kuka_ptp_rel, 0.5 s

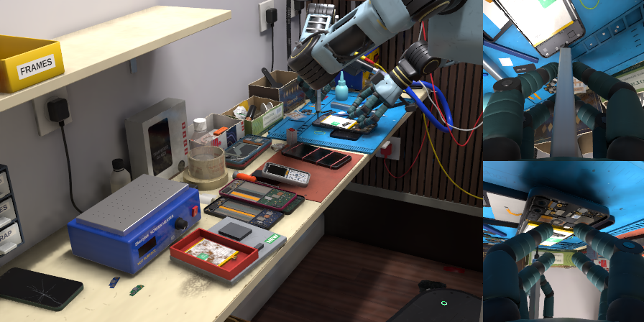R joints 18 44 -70 123 3 -50 -49, 378 -23 44, 54 46 -70, -66 75 -1, 20, tips 18 -18 131, 19 18 131, -19 18 131, -19 -18 131. L joints 50 10 -62 80 -138 89 127, 509 -4 86, 17 -9 -98, 34 94 -2, 7, tips 19 13 131, 19 -10 131, -19 -4 129, -19 6 130. Torso joints 691. Base. Camera -528 1255 645, 66 -62 -42, -70 -71 -5

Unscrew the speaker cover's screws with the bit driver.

R: GRIP(25.5)
L: PTP_REL {A1 6.46, A2 0.51, A3 -5.81, A4 -6.34, A5 18.38, A6 -1.79, A7 -64.27}
L: GRIP(0.0)
